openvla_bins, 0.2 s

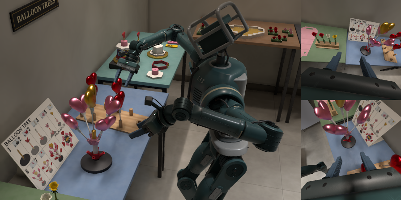R -154 -93 1849, -39 92 -9, -87 -33 36, 57. L -49 108 1259, -73 37 58, 39 -47 79, 57. Base. Camera 1217, 1 -86 -51

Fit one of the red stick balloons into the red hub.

127 135 163 126 127 120 132 128 128 128 128 128 128 133 128 128 128
